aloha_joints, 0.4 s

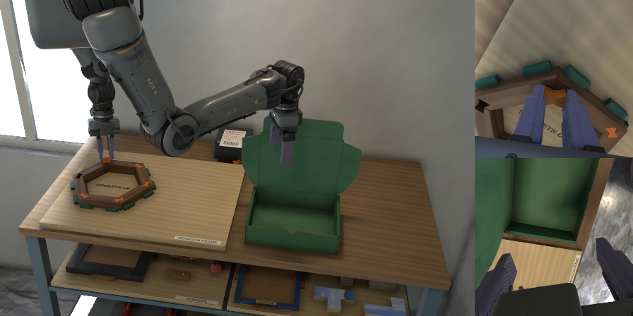R joints 15 -9 -30 80 -1 -98 32, 463 13 271, 0 0 -100, 0 -100 0, 94. L joints -50 45 -10 85 -31 -12 -27, -2 397 67, -2 -26 -96, 99 15 -7, 23. Torso joints 734. Base. Camera 64 -1164 1007, 20 83 -53, 98 -21 3
[-0.870, 0.783, -0.174, 1.491, -0.541, -0.202, -0.470, 0.24, 0.268, -0.162, -0.522, 1.390, -0.021, -1.702, 0.565, 1.00, 0.734, 0.000, 0.000, 0.000]

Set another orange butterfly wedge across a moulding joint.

[-0.924, 0.749, -0.170, 1.526, -0.404, -0.247, -0.529, 0.00, 0.267, -0.162, -0.523, 1.390, -0.021, -1.702, 0.566, 1.00, 0.734, 0.000, 0.000, 0.000]
